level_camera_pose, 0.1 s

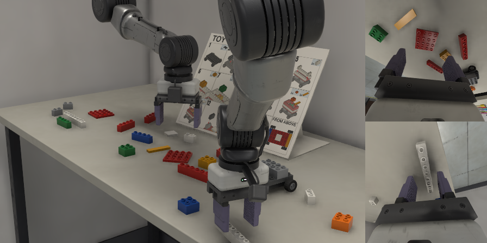R 97 443 858, 0 100 0, -92 0 -38, 48. L -9 386 1274, 0 100 0, 98 0 -21, 84. Base. Camera 488, 0 29 96, 100 0 0
R524611465500600500408500462048 L498597569500600500598500479084 B500500500

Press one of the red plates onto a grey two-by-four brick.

R524611464 L498608569500600500598500479084
